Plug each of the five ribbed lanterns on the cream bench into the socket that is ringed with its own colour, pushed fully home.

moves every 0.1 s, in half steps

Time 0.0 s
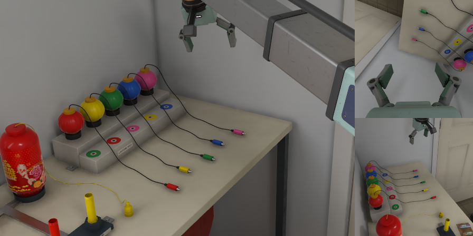C527 R511612565523593528405515527096e510564528

hold
R500504502500504500500
R501510508502512498497
R502526518504528498500
R506542528507544495486
R507556535509560493500
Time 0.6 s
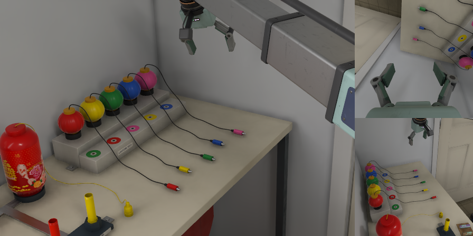C527 R512615568528592527409516539082e508567531

R509564541509568493490
R510566543509572493500
R510568543511574493489
R511570541511574491500
R511572539511574491489
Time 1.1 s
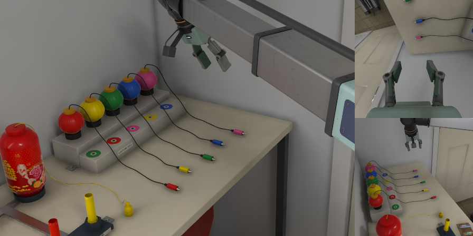C527 R513628576543589515439516578061e501580545

R513572539511574491500
R513572537511574493489
R515572534511574493500
R514574532511574493493
R514574530509574491500
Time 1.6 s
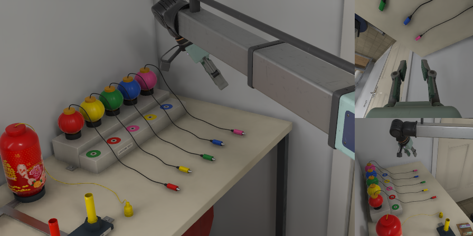C527 R516643583552586497487511599033e498595563

R516576528509574491500
R517576524509574493500
R519578520511574493500
R518578514511570493500
R519580510509564493500
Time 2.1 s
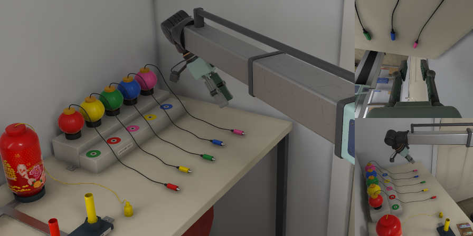C527 R519658588549584476538504593033e502610579

R519574504507548495500
R514562500504528498500
R510542499
R506522499
hold
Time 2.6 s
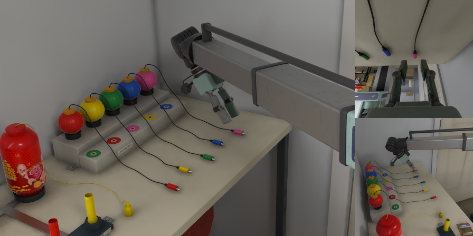C527 R522670588546583469556500583033e506620583

hold
R502502500500500500497
R506510497
R511520494500500498495
R515530494
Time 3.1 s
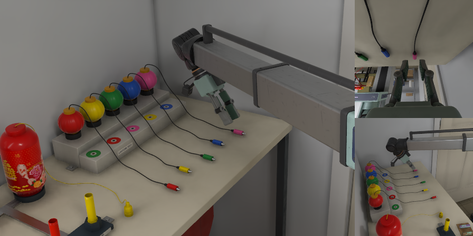C527 R523671588546583469557500582028e507622583

R517536494498500496500
R515536494
R513534494
R507524495
R505518495500500500497
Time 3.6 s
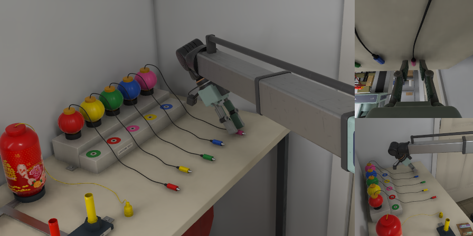C527 R526678587547582468557500582028e509628582

R502510498
hold
R500504500500500500490
R500504500500500500490
R500504500500500500483
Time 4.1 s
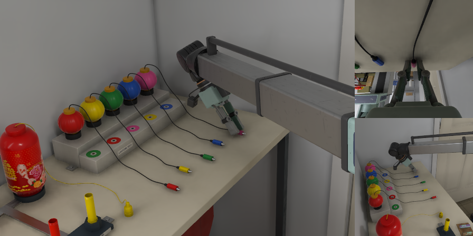C527 R526679586547582468557500582014e509629582

hold
hold
hold
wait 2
R496490499
R488472498502500502500
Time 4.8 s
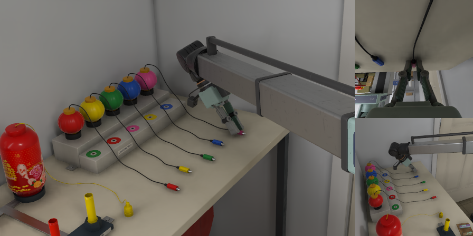C527 R526678586547582468557500582012e509629582

R466444490510500515500
R445422481520500528500
R424418474530500543500
R411426469535500552500
R403436470540500557500
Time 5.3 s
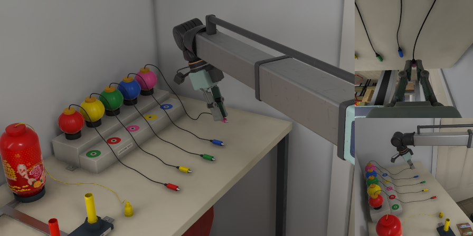C527 R513664582527595482556500583012e508612572

R397446471540500561500
R393454471542500561500
R392460474542500561500
R390468478542502561500
R387474482540500561500
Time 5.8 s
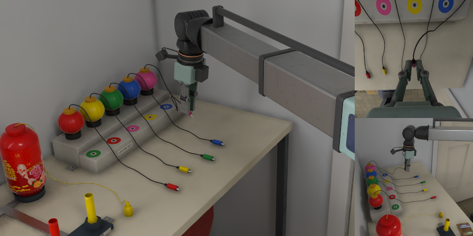C527 R492656577486598511557499582012e511600550

R386482489540500561500
R382488495542500561500
R383496503542500561500
R386506511542500561500
R398516519540500557500
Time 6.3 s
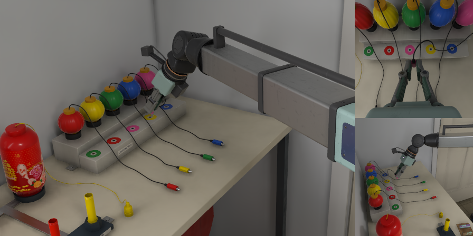C527 R469654577448578536557500582012e510607535

R412526523535502550500
R436528522527502539500
R460528519517502526500
R481520512510500515500
hold
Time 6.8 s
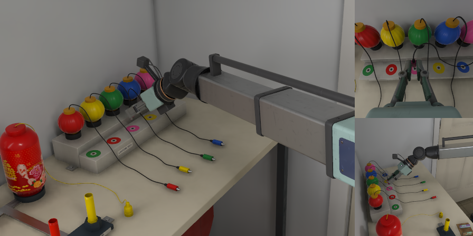C527 R458659580433558547557500582012e508622532

R498504502
hold
hold
hold
R500512500
R500524502
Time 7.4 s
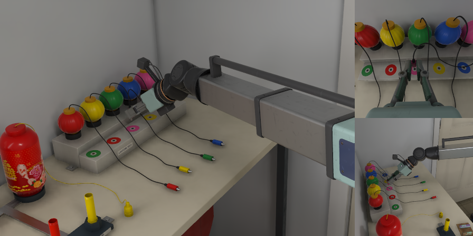C527 R458660581433557547557500582012e508624532

R500532502
R500534502
R500528500
R500524500
R500522500
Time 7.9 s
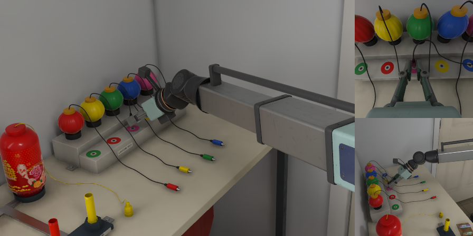C527 R458666581433557547557500582012e508629533

R500522500
R500526500500500500500
R500534500
R500538500
R500540500
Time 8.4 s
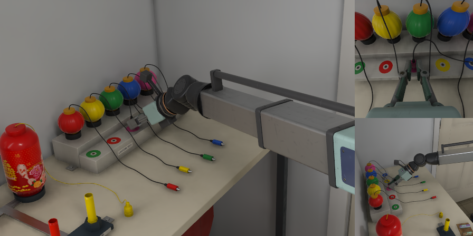C527 R458668581432555548557500582012e509632532

R498536500
R500530500
R500520500
R500508500
R500502500
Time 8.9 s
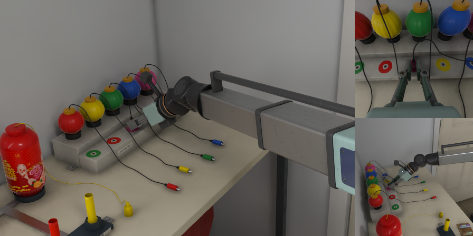C527 R458668581432555548557500582012e509633532

R500498500
hold
R500498500
hold
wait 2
R500498500500500500521
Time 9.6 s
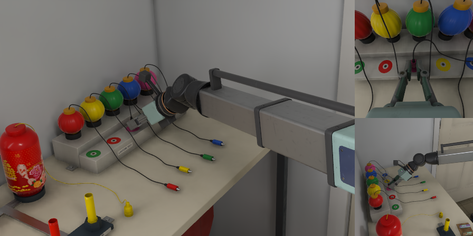C527 R458668581433557547557500582012e508631533

hold
hold
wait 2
R502502500
hold
R502502498
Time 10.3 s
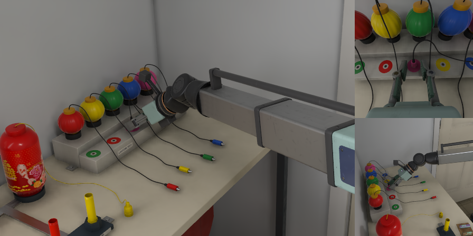C527 R458668581433557547557500582033e509631533

R504500498
R511488493500500498500
R520472485497500494500
R535452475487500479500
R548442468475500463500
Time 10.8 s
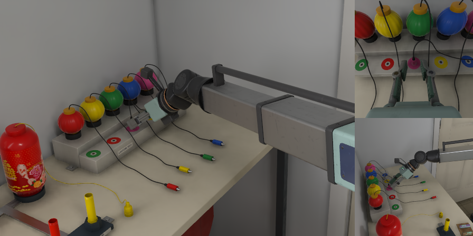C527 R461665579434560546557500582033e510627531

R562442462465500450500
R572454460458500441500
R577470460456500437500
R579486459455502433500
R577502460455502433500
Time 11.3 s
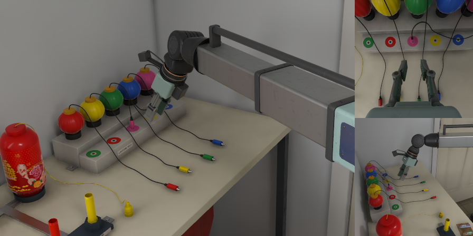C527 R474656571463590525557500582033e507605535

R575518460455500433500
R574530462455500435500
R570540465453500435500
R566548465453500433500
R562554468453500433500
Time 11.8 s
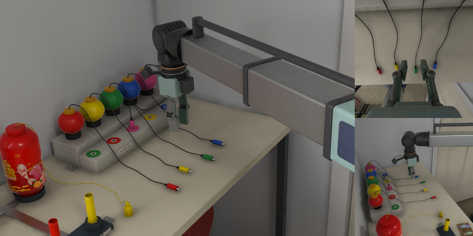C527 R489662563507600496557500582033e498604544

R556554468458498439500
R549552471463500446500
R535542477471500459500
R524530483478500471500
R513518490
